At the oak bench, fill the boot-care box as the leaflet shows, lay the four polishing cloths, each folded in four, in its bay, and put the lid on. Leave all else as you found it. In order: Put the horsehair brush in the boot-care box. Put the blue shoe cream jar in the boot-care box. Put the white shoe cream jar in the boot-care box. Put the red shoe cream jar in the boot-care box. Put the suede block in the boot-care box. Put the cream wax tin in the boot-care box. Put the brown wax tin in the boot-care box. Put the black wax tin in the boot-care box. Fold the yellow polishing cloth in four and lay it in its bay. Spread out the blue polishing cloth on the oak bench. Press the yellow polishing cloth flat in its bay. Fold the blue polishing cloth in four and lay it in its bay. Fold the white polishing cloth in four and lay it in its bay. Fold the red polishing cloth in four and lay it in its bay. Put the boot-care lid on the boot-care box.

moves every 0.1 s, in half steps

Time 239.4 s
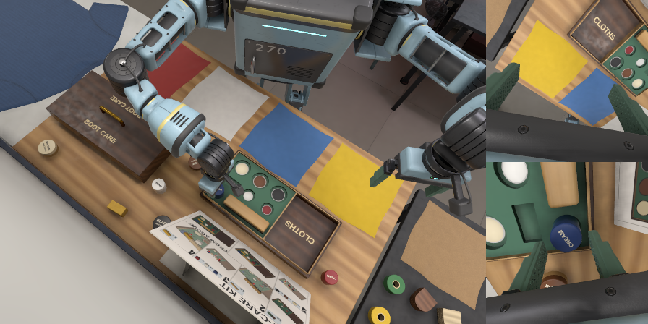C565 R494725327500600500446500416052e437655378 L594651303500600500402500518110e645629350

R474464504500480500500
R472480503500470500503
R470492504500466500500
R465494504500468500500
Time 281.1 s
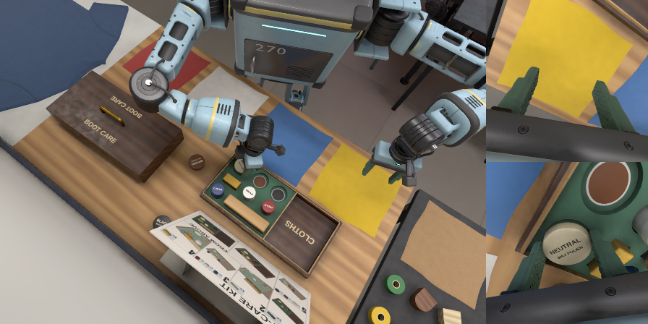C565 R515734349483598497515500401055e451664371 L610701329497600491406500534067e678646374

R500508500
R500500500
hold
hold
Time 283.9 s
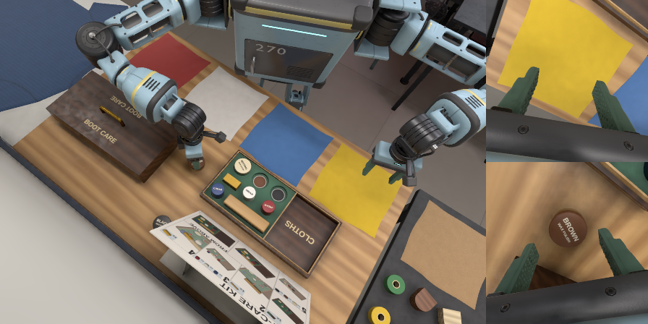C565 R476727355500600500514500401075e416658402 L610701329497600491406500534067e678646374

hold
R500510500
R500518500500500500497
R500526500
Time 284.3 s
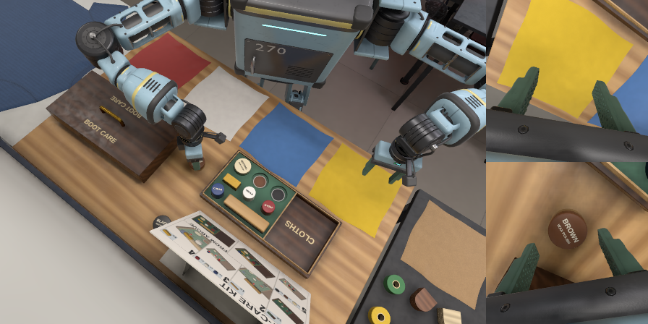C565 R476729355500600500514500401072e416658402 L610701329497600491406500534067e678646374

R501530498
R500532500
R500532500500500500497
R500526500
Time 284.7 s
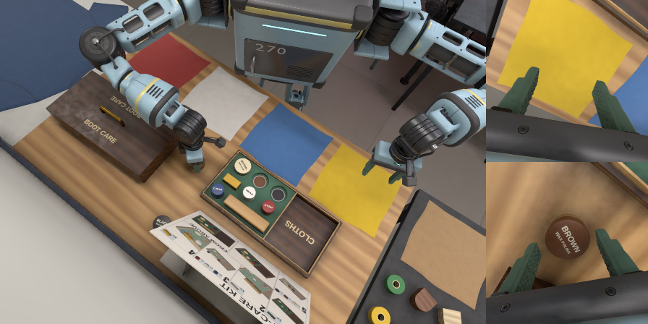C565 R475736355500600500514500401069e417661401 L610701329497600491406500534067e678646374

R500520500
hold
R500502500
hold
hold
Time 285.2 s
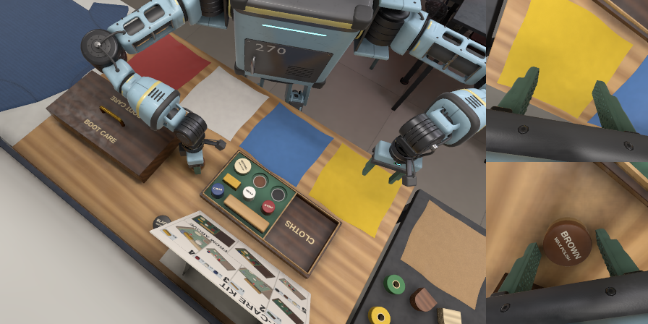C565 R475739355500600500514500401069e417663401 L610701329497600491406500534067e678646374

R500500500500500500496
hold
R500500500500500500496
hold
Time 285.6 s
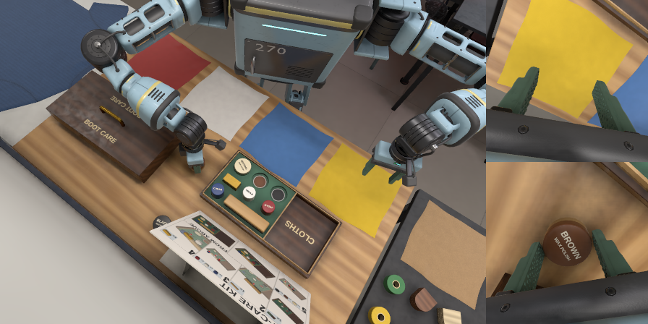C565 R475739355500600500514500401061e417663401 L610701329497600491406500534067e678646374

R500500500500500500496
hold
R500500500500500500496
hold
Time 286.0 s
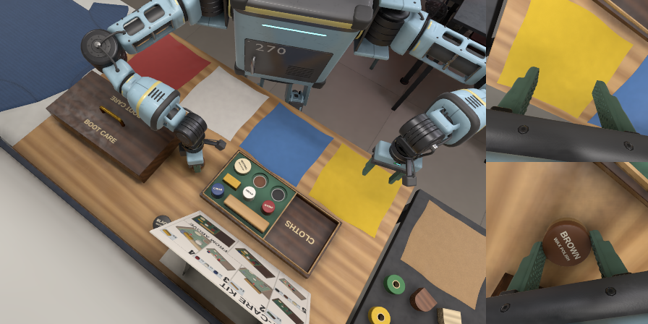C565 R475739355500600500514500401055e417663401 L610701329497600491406500534067e678646374

R500500500500500500496
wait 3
R502476501
R502452501
R505432498
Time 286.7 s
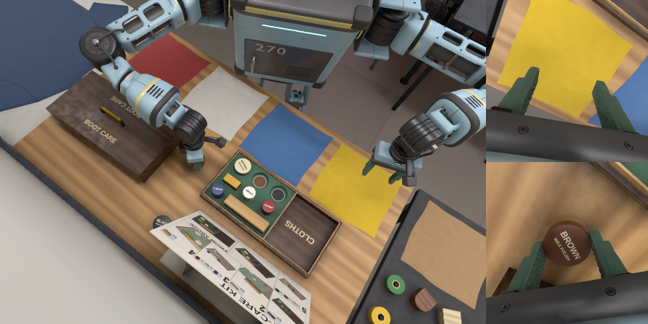C565 R476735355500600500514500401054e417661401 L610701329497600491406500534067e678646374

R516422498
R539436491e516472468
R564462482e537484446
R578482475e552496435
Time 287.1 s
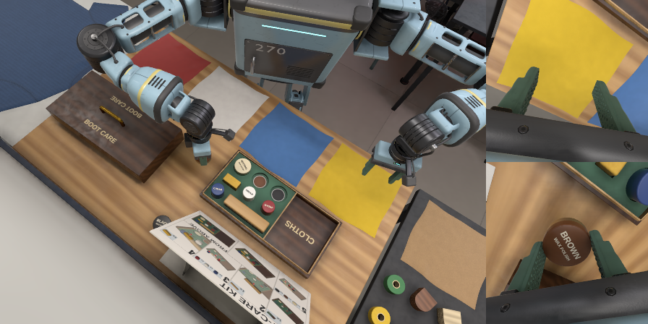C565 R484721353500600500514500401054e420656395 L610701330497600492406500534067e678647374

R584490471
R586500474
R586498474
R586498474
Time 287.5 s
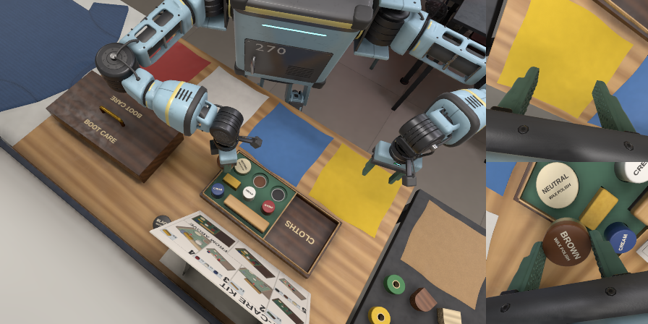C565 R500719347500600501514501401054e434657381 L610701329497600492406500534067e678646374

R586498474
R586498474
R581502474
R571520478e568508469
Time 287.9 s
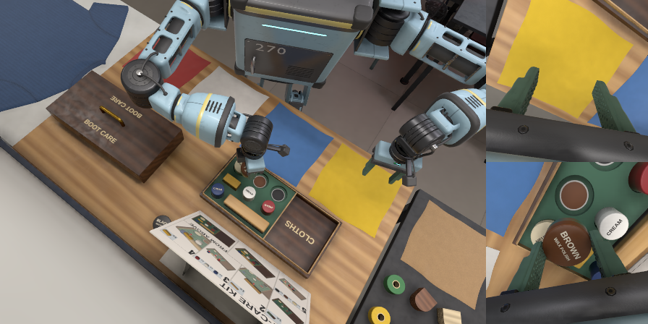C565 R521719341499600501514501401054e451658371 L610701329497600491406500534067e678646374

R558538482
R534546491
R512542499
R500526500
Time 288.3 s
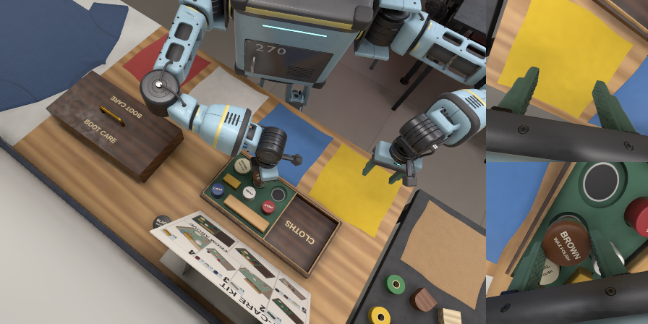C565 R530727338499600501514501401054e459662368 L610701329497600491406500534067e678646374

hold
hold
hold
R498502499
R499506497
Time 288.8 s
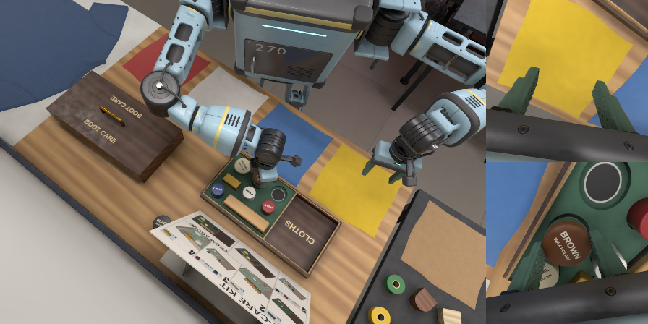C565 R529729338500600500514500401054e459663368 L610701329497600491406500534067e678646374

R501510498
R503510499
R500512500
R500512500
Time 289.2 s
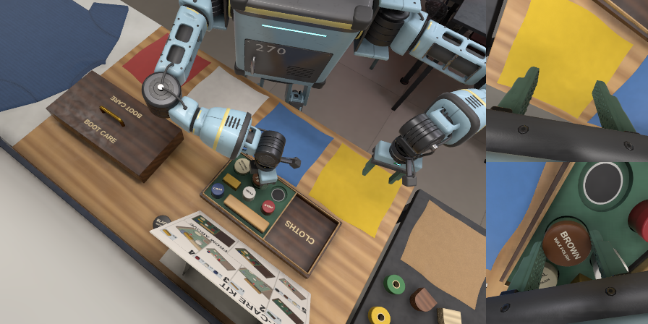C565 R529732338500600500514500401054e460664368 L610701329497600491406500534067e678646374

R500512500
R500510500
R499510502
R499510502
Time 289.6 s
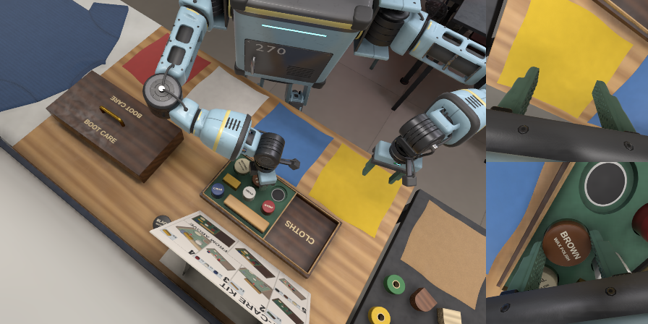C565 R529734338500600500514500401054e460666368 L610701329497600491406500534067e678646374

R500512500
R500500500
hold
hold
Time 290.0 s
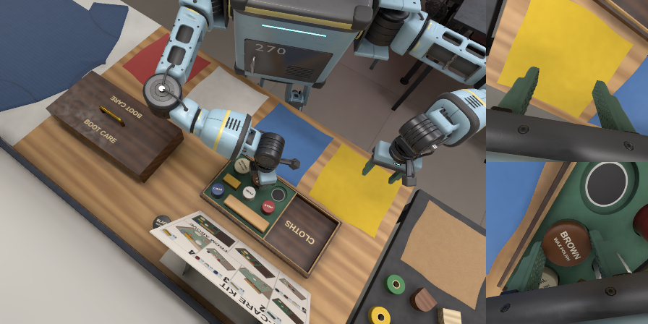C565 R530734338500600500514500401054e460666368 L610701329497600492406500534067e678647374

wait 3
R500500500500500500510
R500500500500500500507
hold
hold
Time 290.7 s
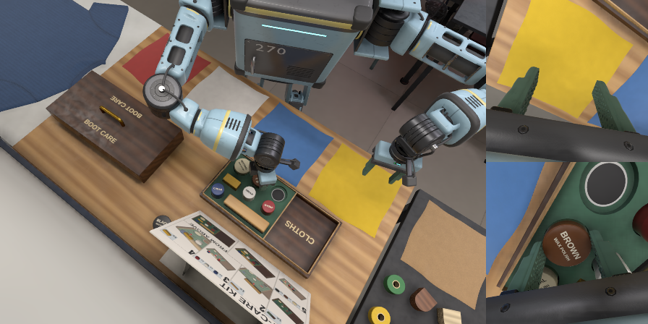C565 R529734338500600500514500401054e460666368 L610701329497600491406500534067e678646374

hold
hold
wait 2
R500476500
R498450499500502500500
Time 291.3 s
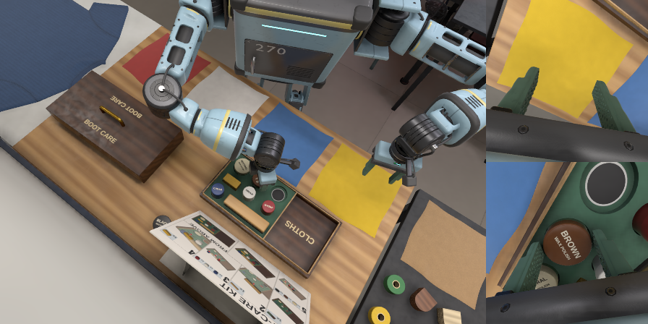C565 R529734338500600500514500401061e460665368 L610701329497600491406500534067e678646374

R488432497499504497500
R475430498499506497503
R457448494498518495500
R440472491498528490503
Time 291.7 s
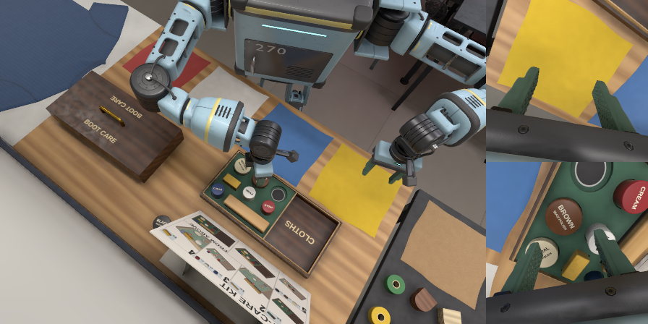C565 R524718337502600499507499400064e452658370 L610701329497600491406500534067e678646374

R429488488497532488500
R424492489497532488500
R426492490497532488500
R424492489497532488504
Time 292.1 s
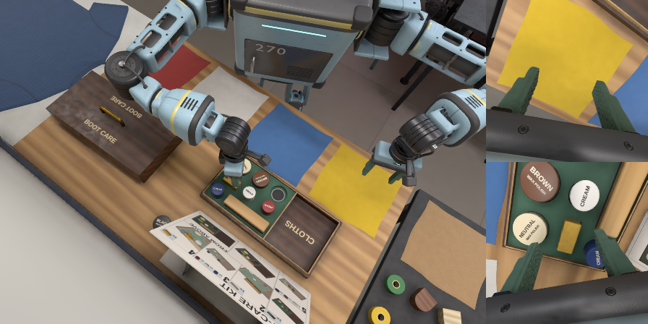C565 R508716335511599494482496402065e436658379 L610701329497600491406500534067e678646374

R422494488497532488500
R422492488497532488500
R424492489496532489500
R424492489496532489504e453492554
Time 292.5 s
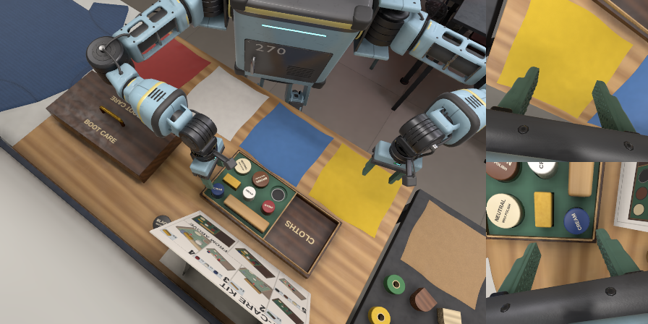C565 R491714333518598488458496409069e424659391 L610701329497600491406500534067e678646374

R422492488497532488500e454492554
R421492485497532488500e459494554
R424496484497532488500
R426496479494532489500
